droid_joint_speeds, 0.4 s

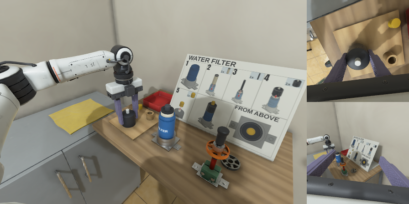R joints 68 134 -41 121 7 55 -49, 317 -306 381, 66 74 -14, 71 -68 -20, 128. L joints 105 64 -97 86 -84 97 95, 483 421 39, 0 0 -100, 96 -28 0, 59. Torso joints 260. Base. Head 35 30. Camera 144 52 395, 71 50 -49, 58 -82 0

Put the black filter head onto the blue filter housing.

[0.00, 0.00, 0.00, 0.00, 0.00, 0.00, 0.00, 0.00, 0.28, -0.10, 0.01, -0.13, 0.11, 0.27, -0.01, 0.57, -0.001, 0.000, 0.000, 0.000, 0.00, 0.00]
